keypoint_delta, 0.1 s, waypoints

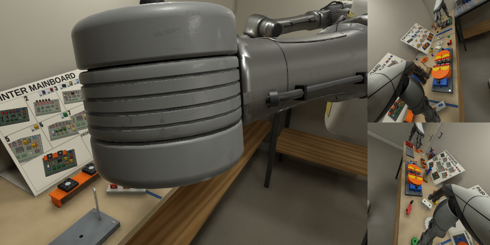R 194 350 1067, 0 100 0, -92 0 -40, 104, tips 9 -10 133, 25 111 135, 7 113 135, -11 43 71. L -88 350 605, 0 100 0, 7 0 -100, 91, tips 9 6 134, 23 -107 136, 5 -96 135, -11 -44 71. Base. Camera 533, 0 45 89, 100 0 0

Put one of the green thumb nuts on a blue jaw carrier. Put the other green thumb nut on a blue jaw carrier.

R500499501496501498504501501t500500500i500501500m500500500r500500500 L500499501500501489499501512t499504499i503494498m501484499r500500499 B500501500
